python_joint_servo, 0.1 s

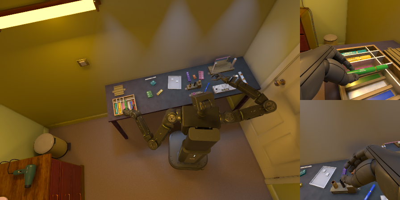R joints 102 79 -90 132 89 -35 78, 450 -140 267, 0 82 -58, 100 0 0, 14, tips 13 26 104, 20 52 105, 5 52 106, -9 33 56, -18 33 50. L joints -41 22 66 124 23 -63 91, 224 645 62, 69 19 -70, 27 -96 0, 2, tips 14 -28 105, 13 -49 106, 6 -37 56, -8 -35 50, -18 -34 45. Torso joints 621. Base. Camera -444 238 1586, 45 11 -89, 7 -99 -8
right.servo_j([1.779, 1.372, -1.576, 2.297, 1.558, -0.609, 1.366])
right.gripper.move(0.014)
right.move_thumb(0.013, 0.026, 0.104)
right.move_index(0.020, 0.052, 0.105)
right.move_middle(0.005, 0.052, 0.106)
right.move_ring(-0.009, 0.033, 0.056)
right.move_little(-0.018, 0.033, 0.050)
left.servo_j([-0.712, 0.380, 1.143, 2.161, 0.393, -1.104, 1.586])
left.gripper.move(0.002)
left.move_thumb(0.014, -0.028, 0.105)
left.move_index(0.013, -0.049, 0.106)
left.move_middle(0.006, -0.037, 0.056)
left.move_ring(-0.008, -0.035, 0.050)
left.move_little(-0.018, -0.034, 0.045)
torso.move(0.621)
base.move(0.000, 0.000, 0.000)

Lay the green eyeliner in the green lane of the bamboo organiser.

right.servo_j([1.778, 1.372, -1.576, 2.298, 1.556, -0.607, 1.366])
left.servo_j([-0.737, 0.421, 1.129, 2.140, 0.411, -1.149, 1.585])
left.gripper.move(0.000)
left.move_thumb(0.014, -0.035, 0.103)
left.move_index(0.014, -0.042, 0.104)
left.move_ring(-0.008, -0.035, 0.049)
left.move_little(-0.017, -0.034, 0.045)
